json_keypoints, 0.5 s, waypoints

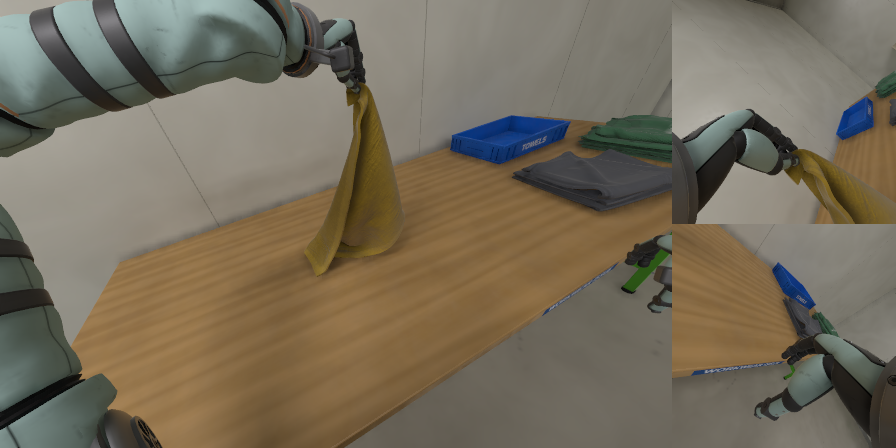R 640 -169 111, 14 1 -99, 99 10 14, 68, tips 13 -1 105, 17 80 105, 4 80 105. L 590 264 422, 66 4 -75, -75 -5 -66, 0, tips 13 -30 105, 19 -42 105, 4 -41 106. Base. Head 35 22. Camera 222 53 451, 62 53 -58, 55 -82 -16
{"right": {"points": [623.2, -170.5, 230.1, 596.1, -173.7, 105.2, 683.0, -164.6, 117.3], "thumb": [12.5, -1.1, 104.6], "index": [17.4, 79.9, 105.3], "middle": [3.5, 79.5, 105.1]}, "left": {"points": [511.1, 259.4, 512.0, 582.5, 263.5, 415.1, 597.5, 264.6, 428.3], "thumb": [12.8, -29.9, 104.7], "index": [18.7, -41.8, 105.4], "middle": [3.9, -41.4, 105.9]}, "base": [0.0, 0.0, 0.000], "head": [0.610, 0.385]}

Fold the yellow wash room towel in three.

{"right": {"points": [623.0, -170.5, 230.5, 596.0, -173.6, 105.6, 682.8, -164.5, 117.7], "thumb": [12.7, -1.4, 104.6], "index": [17.3, 80.1, 105.2], "middle": [3.6, 79.7, 105.1]}, "left": {"points": [502.0, 204.8, 547.8, 579.0, 204.9, 455.2, 593.2, 205.0, 469.2], "thumb": [16.7, -60.7, 89.7], "index": [14.4, -20.4, 93.3], "middle": [4.4, -30.0, 98.9]}, "base": [0.0, -0.1, 0.000]}
